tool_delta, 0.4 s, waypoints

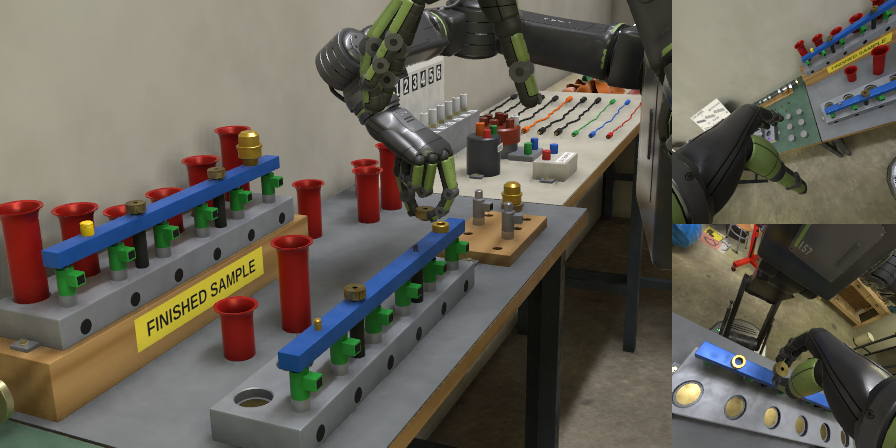R 103 355 1162, 0 100 1, 83 0 -56, 18, tips 15 31 124, 24 64 125, 6 64 125, -10 42 57, -22 41 52. L 88 124 716, 0 100 0, 97 0 -24, 96, tips 15 12 123, 21 -106 124, 4 -106 125, -13 -107 122, -28 -104 102. Base. Camera 519, -1 30 95, 100 4 0

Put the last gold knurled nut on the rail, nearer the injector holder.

R471500517500499499485t501512496i499495499m500494498r500500500l501500500 L501500500 B500500500
